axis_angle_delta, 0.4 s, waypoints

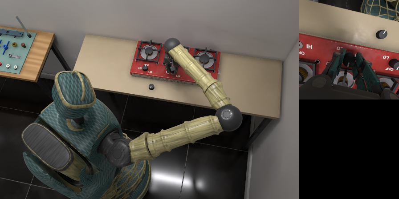R 636 -86 925, 0 0 -100, -37 93 0, 30. Base. Camera -60 -636 2482, 27 31 -91, 63 -77 -8

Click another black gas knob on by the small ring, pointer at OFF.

position: 0.4 -0.2 -0.2; rotation: 0.01 0.01 1.00 2.0; gripper: 0.0
base: 0.0 0.0 0.0
